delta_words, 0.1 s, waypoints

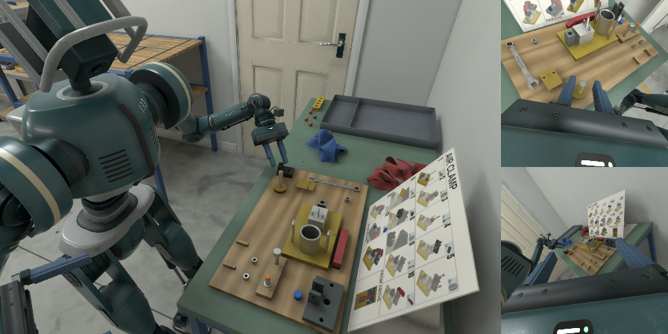R -236 393 231, 84 7 53, 49 30 -82, 110. L 75 569 792, 28 65 -71, -93 0 -37, 32. Base. Camera 1542, -2 60 80, 100 3 0

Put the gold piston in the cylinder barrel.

R right 0 L right 3 down 21 near 7 tipaway 0 B499500500
